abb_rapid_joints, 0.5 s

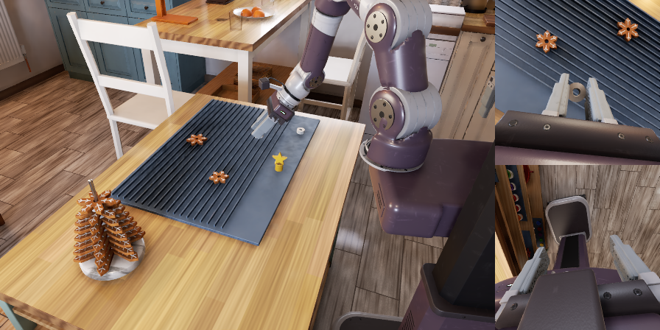R joints -21 -13 14 136 0 43 21, 256 -111 274, 0 0 -100, 0 -100 0, 94. L joints 33 26 31 107 -93 34 -25, 317 502 134, -9 61 -79, 99 16 1, 27. Torso joints 738. Base. Camera -619 405 693, 80 11 -59, 14 -99 1
T_ROB_R: MoveAbsJ [-21.4,-13.1,14.4,136.3,0.1,42.6,21.3], vmax, fine, tool0;
T_ROB_R: g_MoveTo 94.0;
T_ROB_L: MoveAbsJ [32.6,25.5,31.3,107.1,-92.6,34.3,-25.3], vmax, fine, tool0;
T_ROB_L: g_MoveTo 26.8;
Set_torso [737.6];
Set_base [0.0,0.0,0.0];

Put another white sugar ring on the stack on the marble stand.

T_ROB_R: MoveAbsJ [-21.5,-13.1,14.4,136.3,0.0,42.5,21.4], vmax, fine, tool0;
T_ROB_L: MoveAbsJ [52.3,18.4,28.6,111.9,-95.7,30.5,-34.2], vmax, fine, tool0;
T_ROB_L: g_MoveTo 22.9;
